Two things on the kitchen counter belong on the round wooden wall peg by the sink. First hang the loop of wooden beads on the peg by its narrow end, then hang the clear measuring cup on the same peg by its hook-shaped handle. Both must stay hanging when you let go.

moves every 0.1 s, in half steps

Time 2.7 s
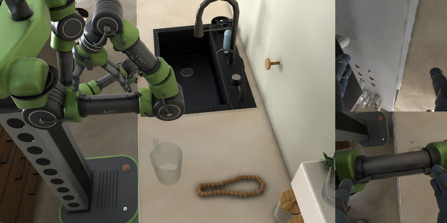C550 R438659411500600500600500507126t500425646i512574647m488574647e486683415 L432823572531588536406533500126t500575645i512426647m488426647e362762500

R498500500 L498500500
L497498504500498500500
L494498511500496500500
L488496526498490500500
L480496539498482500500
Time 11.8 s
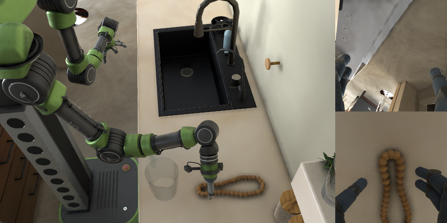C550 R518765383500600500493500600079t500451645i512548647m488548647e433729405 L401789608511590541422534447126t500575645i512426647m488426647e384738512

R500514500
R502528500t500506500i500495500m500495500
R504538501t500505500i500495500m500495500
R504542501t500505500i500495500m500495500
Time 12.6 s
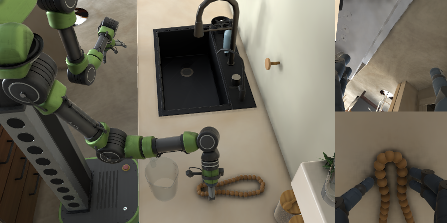C550 R519774383500600501494499600056t500464645i512537647m488537647e433729405 L401789608511590541422534447126t500575645i512426647m488426647e384738512

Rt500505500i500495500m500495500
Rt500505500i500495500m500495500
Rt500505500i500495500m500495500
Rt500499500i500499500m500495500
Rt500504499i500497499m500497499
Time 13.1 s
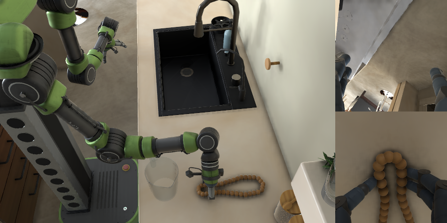C550 R519774383500600501494499600047t500467645i512532647m488531647e433729405 L401789608511590541422534447126t500575645i512426647m488426647e384738512

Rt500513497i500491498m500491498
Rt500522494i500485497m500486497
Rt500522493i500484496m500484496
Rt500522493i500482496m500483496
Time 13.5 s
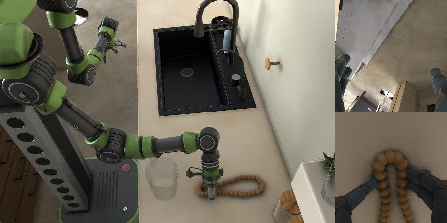C550 R519774383500600501494499600044t500471645i512531646m488531646e433729405 L401789608511590541422534447126t500575645i512426647m488426647e384738512

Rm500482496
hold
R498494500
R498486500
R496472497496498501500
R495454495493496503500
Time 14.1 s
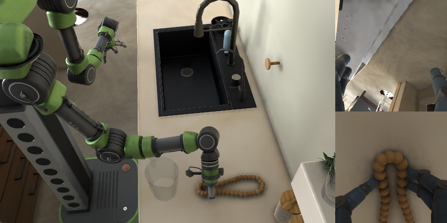C550 R519773383500600500493500600043t500471645i512531646m488531647e433729405 L401789608511590541422534447126t500575645i512426647m488426647e384738512

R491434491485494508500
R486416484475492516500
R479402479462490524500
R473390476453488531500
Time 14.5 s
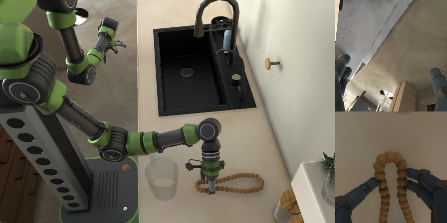C550 R518763381494599491490509599043t500471645i512531646m488531647e436728406 L401789608511590541422534447126t500575645i512426647m488426647e384738512

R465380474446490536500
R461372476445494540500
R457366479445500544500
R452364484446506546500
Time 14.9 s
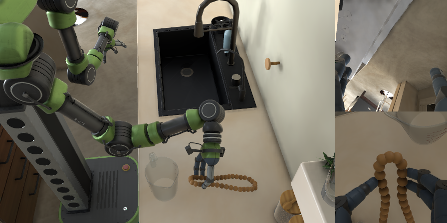C550 R511740376473586458479537590043t500471645i512531646m488531647e440725410 L401789609511590541422534447126t500575645i512426647m488426647e384738512

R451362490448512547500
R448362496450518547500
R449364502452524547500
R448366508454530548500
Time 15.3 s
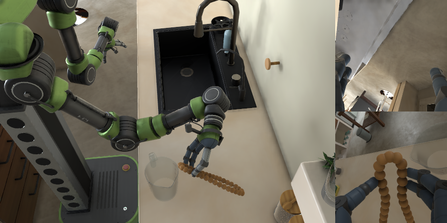C550 R502716374448561440473555579043t500471645i512531646m488531647e445722413 L401789609511590541422534447126t500575645i512426647m488426647e383738512

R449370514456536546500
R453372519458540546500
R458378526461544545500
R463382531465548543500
